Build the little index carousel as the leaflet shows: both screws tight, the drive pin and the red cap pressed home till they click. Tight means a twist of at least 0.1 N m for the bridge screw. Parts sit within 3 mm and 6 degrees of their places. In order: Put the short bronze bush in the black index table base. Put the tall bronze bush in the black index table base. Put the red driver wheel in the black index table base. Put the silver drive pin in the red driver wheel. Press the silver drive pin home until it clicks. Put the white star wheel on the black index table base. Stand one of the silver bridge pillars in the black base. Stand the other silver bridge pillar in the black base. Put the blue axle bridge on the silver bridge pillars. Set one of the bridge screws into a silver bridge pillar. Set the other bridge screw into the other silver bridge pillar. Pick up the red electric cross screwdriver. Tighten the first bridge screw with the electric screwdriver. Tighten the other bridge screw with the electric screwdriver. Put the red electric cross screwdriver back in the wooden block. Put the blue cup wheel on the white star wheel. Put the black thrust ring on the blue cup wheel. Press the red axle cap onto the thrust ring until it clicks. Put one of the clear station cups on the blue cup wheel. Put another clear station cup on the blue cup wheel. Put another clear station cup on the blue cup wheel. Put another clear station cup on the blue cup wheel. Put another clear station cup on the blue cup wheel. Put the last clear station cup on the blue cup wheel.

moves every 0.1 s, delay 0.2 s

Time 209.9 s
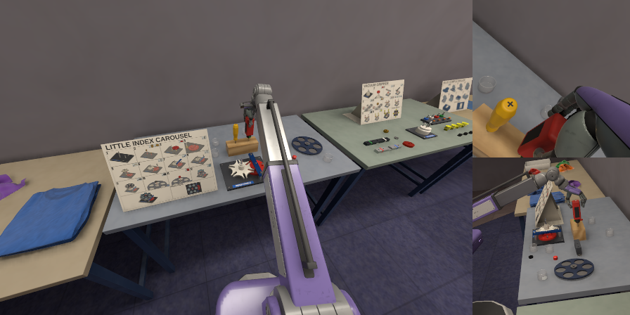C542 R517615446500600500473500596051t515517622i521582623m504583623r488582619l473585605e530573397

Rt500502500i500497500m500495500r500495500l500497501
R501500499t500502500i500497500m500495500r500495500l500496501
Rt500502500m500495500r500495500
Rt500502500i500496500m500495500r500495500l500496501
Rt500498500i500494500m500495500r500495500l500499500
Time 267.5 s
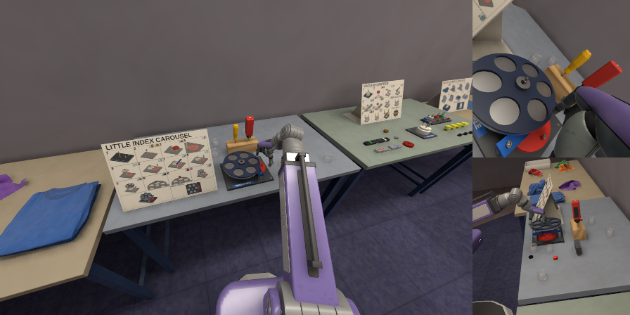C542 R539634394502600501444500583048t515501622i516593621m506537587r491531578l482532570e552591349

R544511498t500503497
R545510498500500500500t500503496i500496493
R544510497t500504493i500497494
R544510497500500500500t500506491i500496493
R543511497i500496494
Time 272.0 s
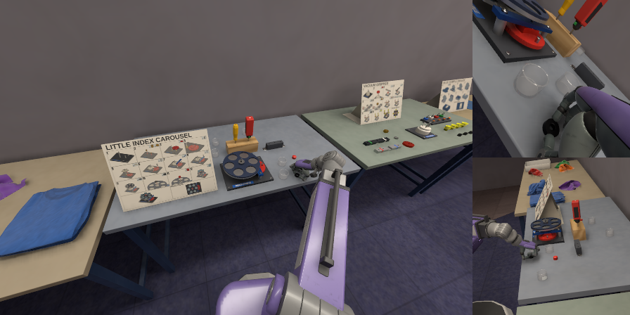C542 R586664392499600502444498583006t517529603i518566604m506534583r491530575l483531566e593616348

R500499500i500496500m501499496r500499496l501500497
R500495500m501499496r500499496l501500498
R499489500m500499496r500499496l500500498
R495475500
R489464500500499500500
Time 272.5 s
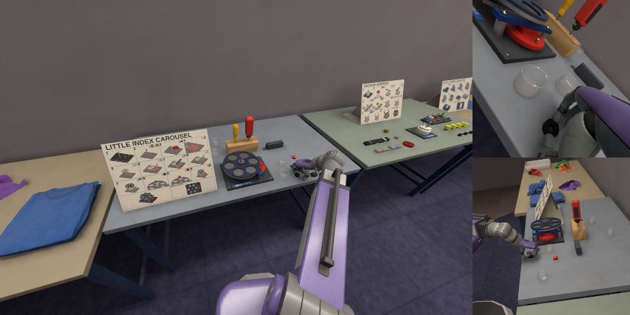C542 R583663387499600502444498583005t518529604i518566605m507532576r492529570l484530561e590616343

R475463501500498500500m500501498r500500497l501501500
R462468502500497500500
R452475502499496501500
R449481503500496501500
R447484503500496501500
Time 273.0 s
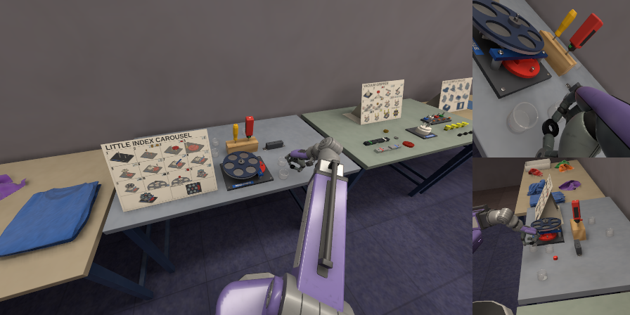C542 R571647388500600502442498581005t518529604i518566605m507533573r492528567l483531559e583603344

R447485503500496501500
R448485503500496501500
R447484503500495500500
R447484502500495500500
R448485502500496501500
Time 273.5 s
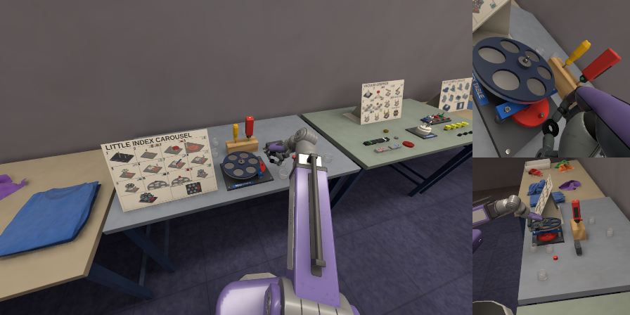C542 R546638394499600501436499577005t518529604i518566605m507533573r492528567l483531559e565596351

R448485503500496501500
R449486503500496501500
R453494502500496501500
R461503502500497501500t499502499i501496498r500501498
R477510501500498501500
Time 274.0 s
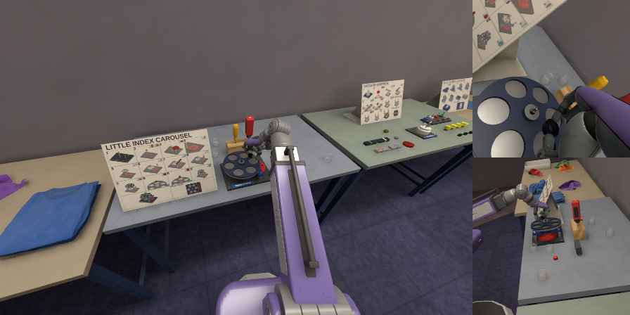C542 R519631396500600500430500572005t518529604i518566605m507533573r492528567l483531559e544589354

R491512500
R499509499
hold
hold
hold
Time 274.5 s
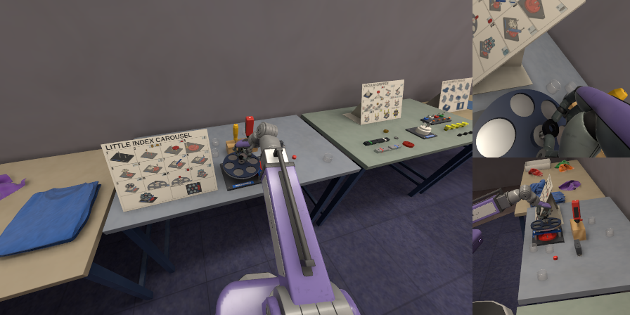C542 R510635396499600500428499570005t517529604i518566605m507533573r492529567l484531559e535592356

hold
hold
R502499500
hold
hold
R501499499
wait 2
R501500499
R501503499
R501505499
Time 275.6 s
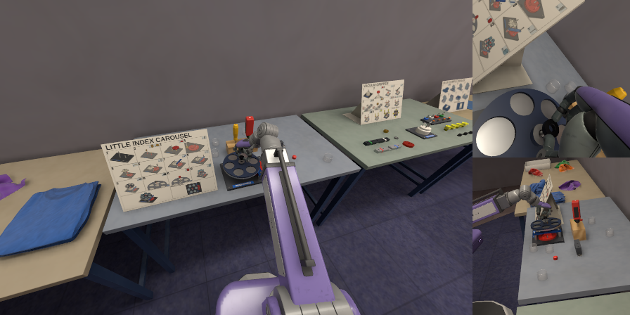C542 R510635396499600500428499570005t517529604i518566605m507533573r492529567l484531559e536592355

R501505499
R501505499
R501505499
R501504500
R501502500
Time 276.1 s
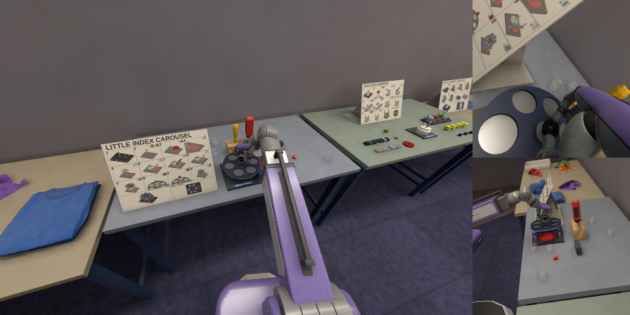C542 R511638396499600500429499570005t517529604i518566605m507533573r492529567l484531559e536595355

hold
hold
hold
R500501499
R500503499
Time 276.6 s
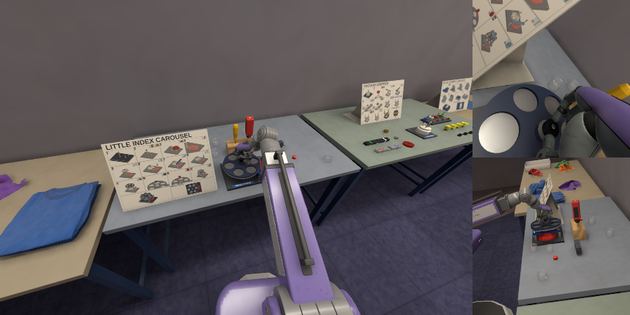C542 R511639396499600500429499570005t517529604i518566605m507533573r492529567l484531559e536596355

R500503499
R501501499
hold
hold
Rt500501499i500498499
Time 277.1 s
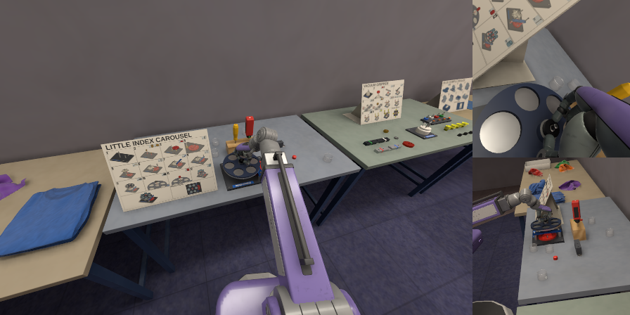C542 R510640396499600500428499570005t517529604i518566605m507533573r492529567l484531559e536597355

R501500499t500499500i500499500r500500501l500500499
Ri500501500r500500501l500500499
Rr500500499l500500501
Rt500499500i500501500r500500499l500500501
Rt500498500i500501500
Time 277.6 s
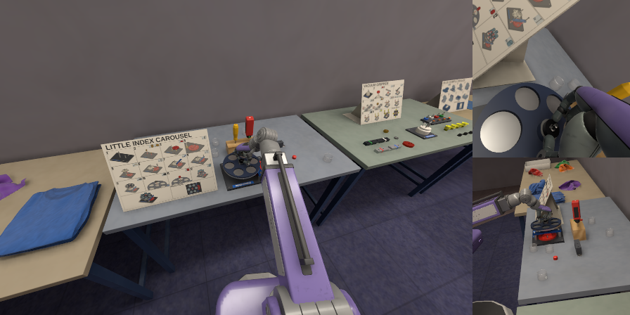C542 R511640396499600500428499570007t517528604i518567605m507533573r492529567l483531558e536597355

R501496500t499495500i499505500m500500501r500500501
R501491500t500495500i499505500m500501507r500500503l500500502
R500484499m500502510r499501505l500499506
R500480499m500503510r499501506l500500505
R501482500m500502507r499501503l500500506
R501487500m499502504r500501503l499502507
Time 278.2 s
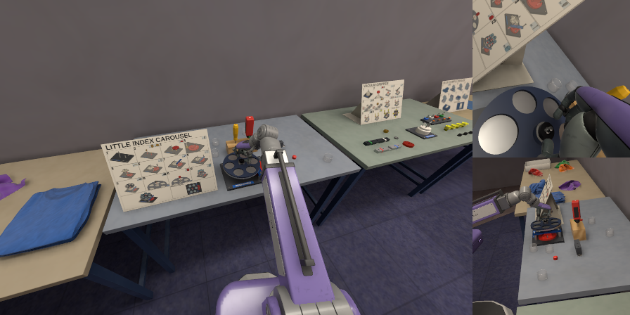C542 R510636396499600500428499570015t517523604i517573605m507534580r492530571l483530562e536594355

Rr500501503
Rm500501502r500501503
Rr500500502l500501502
Rm500500501r500500501
Rl501500501
Rt500499501i500501502m500500501
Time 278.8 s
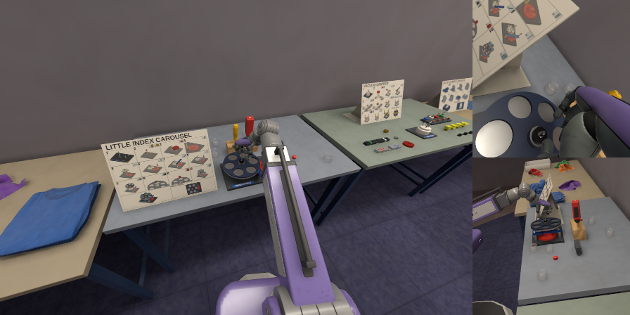C542 R510632396499600500428499570017t517523604i517573605m506536587r492531578l482532570e535590355

Rt501495507i500508509m499505509
Rt503485514i501518514m498525528
Rt500475516i504525512m499547535
Rt497473511i506521505m501556526
Rt498483504i506512500m502542509
Rt500491500i504505499m501527500
Rt500497500
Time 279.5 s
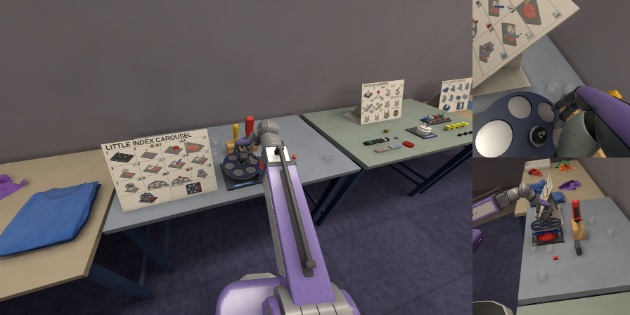C542 R510632396499600500428499570075t517499622i520599620m505579623r492531578l482532570e535590355

Rt498498500m500506500
Rt498502500i500498501m500499500
R502499500
R506499501t500503500i500497501m500497500
R513500504500501500500t500505501r500500499
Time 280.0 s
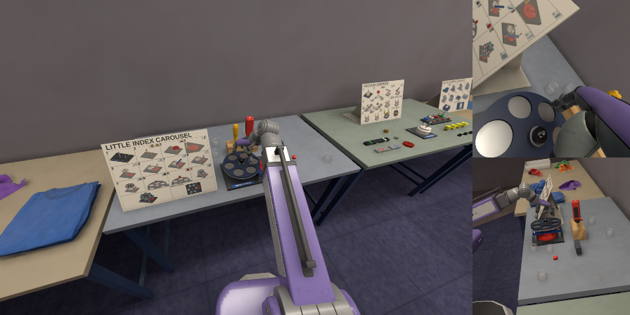C542 R511632396499600500428499570093t515491622i524602619m506604623r492531578l482532570e535590355

R523501508500502500500t500502500r499500500
R534503513500503500500
R542503516500503500500t500504500i500498500m500497500r500500499l500500499
R547504517500503500500t500501500i500499500m500499500r501500500l500500501
R547503517500503500500t500503500i500497501m500496500
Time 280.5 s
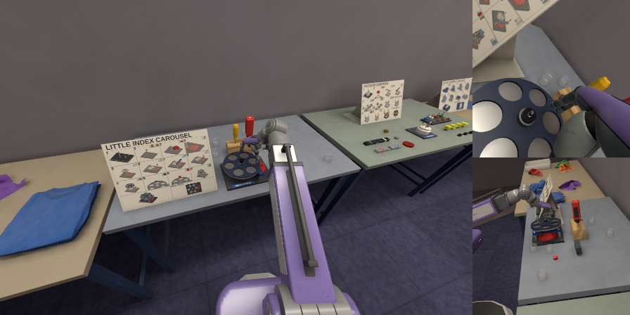C542 R522633401499600500431499572091t515495622i524600620m506602623r491531578l482532570e542590358

R547503517500503499500t500504500i500494502m500495500
R547504517500504499500m500492500r499500500
R547504517500504499500t500504500i500497501m500495500
R546503517500504499500t500504500i500496501m500495500
R546503518500504499500i500495501m500495500
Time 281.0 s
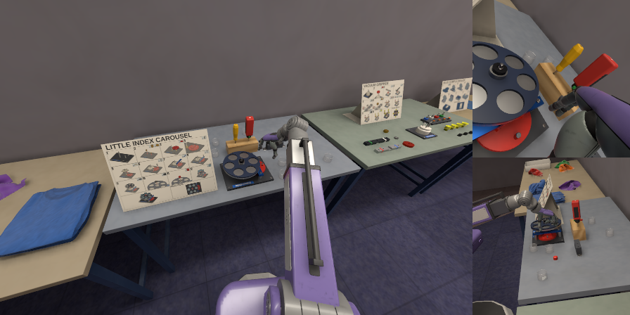C542 R546635409499600500435499576078t515501622i524594622m506594623r491531578l482532571e561592366

R546504518500503499500t499506500l501501500
R547504517500503499500t499506500i500495501m500495500
R547504517500504499500t500505500i500493500m500495500
R546503517500504499500t500507500i500492500m500495500
R543506516500503499500t500508500i500492500m500495500
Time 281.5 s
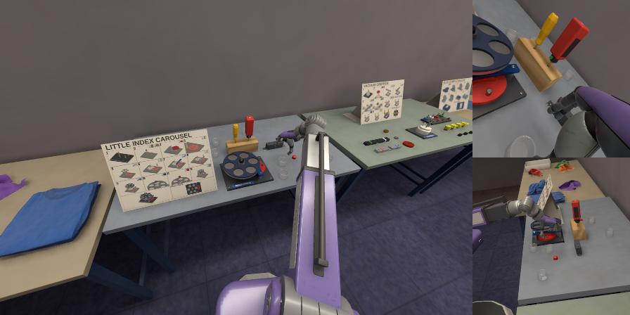C542 R570637419499600499440500580065t515508622i524587623m506588623r491531579l482532571e581593375

R538511514501503500500t500508500i500498500m500495500
R530518510t500507500i500497500m501495500
R521525507500502499500t500505500i500498500m501495500
R512527504t500500499m500495500
R505521501t500499500i500496500m500495500
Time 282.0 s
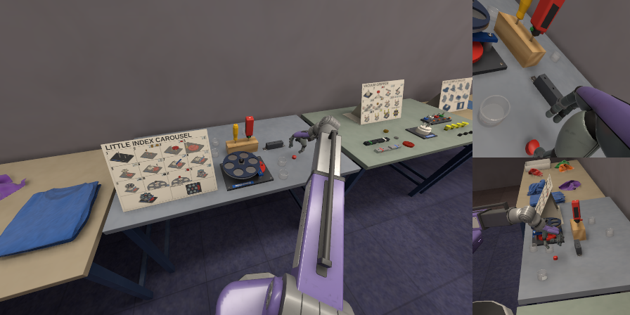C542 R587645422499600500444500583046t515518622i524579623m506580623r491531579l482532571e595598378

R501512499t500499500
R500504499t500502500
Rt500503500
Rt500504499i500497499m500497499r500500498l501500499
Rt500502500i500499500m499500500r500500499l501500500
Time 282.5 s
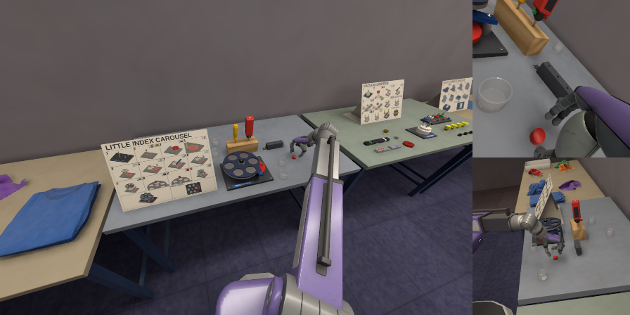C542 R589653423500600499445501583040t515519622i524575623m506574623r491531579l482532571e597605379

Rm500501500
Rm500501500l500500501
Ri500501500
R499499499
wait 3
R500505500501500500500i500499500
